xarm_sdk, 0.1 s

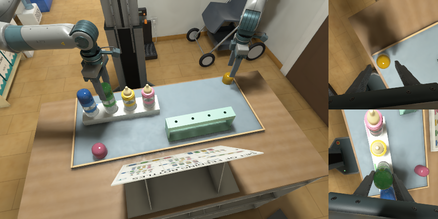R 516 -61 164, 0 0 -100, 97 -25 0, 56. L 369 555 94, 0 0 -100, 97 -22 0, 76. Base. Camera 1077 115 764, -59 8 -80, 12 99 1
right.set_servo_cartesian([516.0, -61.4, 164.2, 179.8, -0.2, 75.4])
right.set_gripper_position(372)
left.set_servo_cartesian([369.3, 555.0, 94.4, -180.0, 0.0, 77.1])
left.set_gripper_position(506)
base.move(0.0, 0.0, 0.0)

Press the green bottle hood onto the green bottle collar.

right.set_servo_cartesian([516.0, -61.6, 164.4, 179.8, 0.1, 75.4])
right.set_gripper_position(295)
left.set_servo_cartesian([369.2, 555.9, 83.1, -180.0, 0.0, 77.1])
